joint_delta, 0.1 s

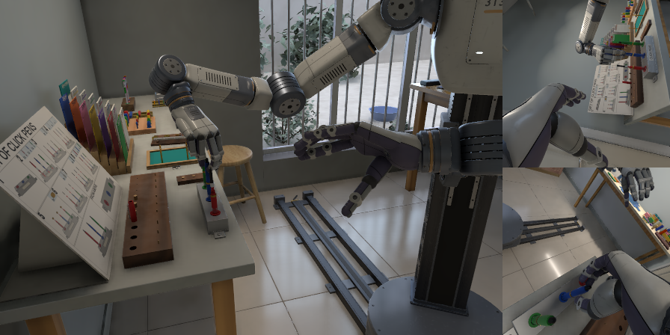R joints 11 51 35 68 73 -114 -90, 384 -605 128, 0 0 -100, 43 90 1, 23, tips 15 28 124, 24 66 125, 7 66 126, -10 40 66, -22 40 59. L joints 53 -6 -61 63 108 -32 -110, 563 -299 208, 48 -71 -52, 51 71 -49, 96, tips 15 12 123, 21 -106 124, 4 -106 125, -13 -107 122, -28 -104 102. Torso joints 717. Base. Camera 1085 -207 453, -85 -35 -39, -36 93 -4

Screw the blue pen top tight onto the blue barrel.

R500500500500499500501494t500505500i500495500m500494500r500500500l500500500 B500500500
